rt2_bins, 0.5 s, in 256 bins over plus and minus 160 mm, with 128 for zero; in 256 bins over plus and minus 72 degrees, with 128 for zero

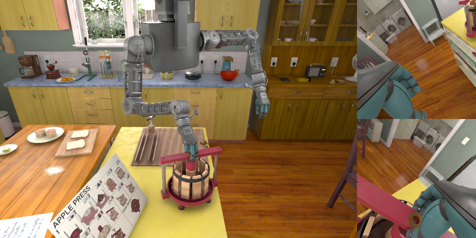R 532 -179 1106, 0 4 -100, 98 -20 0, 31, tips 15 23 124, 24 70 126, 6 70 125, -10 43 56. L 389 404 1122, 0 0 -100, -94 33 0, 36, tips 15 -22 124, 24 -73 125, 6 -73 125, -10 -40 67. Base. Camera 1245 -629 1692, -79 43 -44, 47 88 0

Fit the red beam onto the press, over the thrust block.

0 128 128 115 128 128 128 211 128 128 128 128 128 128 128 128 128 128 129 128 128 128 128 128 128 128 159 128 128 128 128 128 128 128 128 128 128 128 128 128 128 128
